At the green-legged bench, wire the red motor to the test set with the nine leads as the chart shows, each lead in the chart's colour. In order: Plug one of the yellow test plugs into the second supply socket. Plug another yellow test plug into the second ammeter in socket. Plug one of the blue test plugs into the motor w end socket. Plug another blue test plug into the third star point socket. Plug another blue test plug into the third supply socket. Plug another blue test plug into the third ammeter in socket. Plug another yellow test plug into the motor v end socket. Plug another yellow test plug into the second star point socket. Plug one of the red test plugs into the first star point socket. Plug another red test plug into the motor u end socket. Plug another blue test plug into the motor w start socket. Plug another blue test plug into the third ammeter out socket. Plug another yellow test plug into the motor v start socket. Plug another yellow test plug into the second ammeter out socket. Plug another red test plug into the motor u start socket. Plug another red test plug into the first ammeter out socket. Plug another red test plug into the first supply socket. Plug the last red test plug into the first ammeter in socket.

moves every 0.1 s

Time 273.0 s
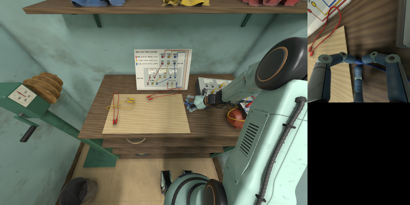C553 R565649360456578544555563445018t500483633i515507632m485507632e573526291

R500499500
Ri500502501m500503501
hold
hold
hold
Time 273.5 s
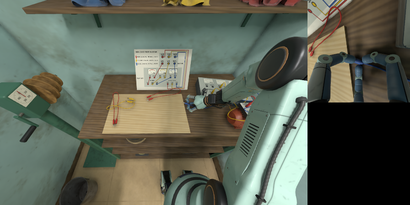C553 R565649360456578544555562445019t500483633i515509633m485509632e573526291

hold
R498500501500493500500
R496500502500486500500
R496500502500483500500
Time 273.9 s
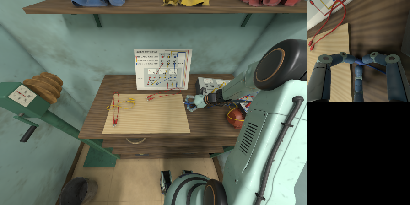C553 R563649360450578538562562453019t500483633i515509633m485509633e574527292

R496500502500482500500
R496500502500482500500
R497500502500484500500
R498502501500490501500
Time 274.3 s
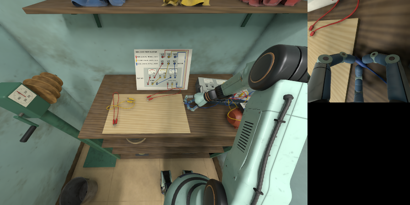C553 R562649360442578524572562470019t500483633i515509633m485509633e575531296

R499503500
R500502500500500500500
Rm500501500
hold
Rm500502501
Rt500505500i495499500m504499501
